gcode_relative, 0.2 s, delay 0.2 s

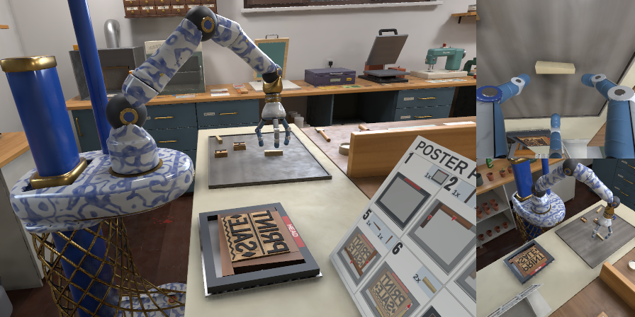R 530 159 68, -2 -26 -96, 83 -55 14, 92, tips 0 -53 147, 47 27 147, -47 27 147. Base. Camera 298 -879 452, 8 92 -39, 99 -11 -4

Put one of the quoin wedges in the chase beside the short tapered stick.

G91 G1 X-0.1 Y0.1 Z-11.0
M100 (thumb) 0.0 1.1 0.0
M100 (index) -1.7 -0.5 0.0
M100 (middle) 1.1 -0.5 0.0
